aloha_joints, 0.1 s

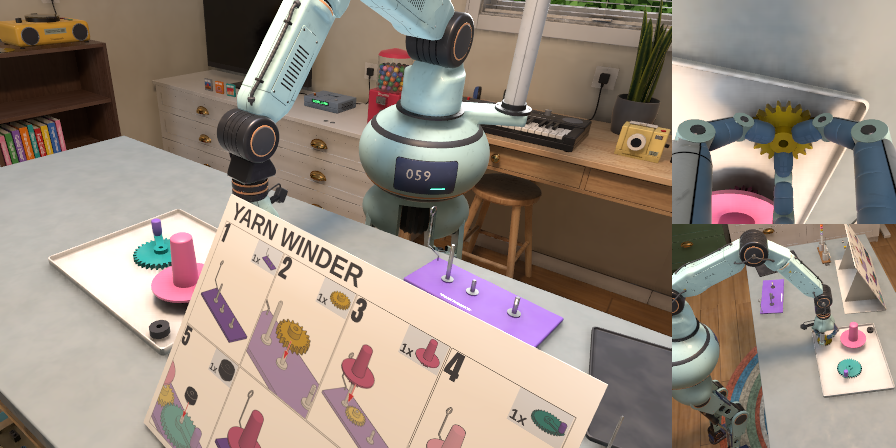R joints 33 56 84 4 36 -75, 476 -319 12, 1 0 -100, 78 62 1, 18, tips 0 -18 131, 15 8 131, -15 8 132. Torso joints 317. Base. Camera 1210 -110 515, -88 -8 -47, -11 99 4
[0.578, 0.981, 1.461, 0.078, 0.630, -1.310, 0.13, 0.000, -0.018, 0.131, 0.015, 0.008, 0.131, -0.015, 0.008, 0.132, 0.317, 0.000, 0.000, 0.000]

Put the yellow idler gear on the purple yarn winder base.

[0.579, 0.971, 1.466, 0.077, 0.634, -1.309, 0.02, 0.000, -0.012, 0.128, 0.006, 0.003, 0.125, -0.005, 0.003, 0.125, 0.317, 0.000, 0.000, 0.000]
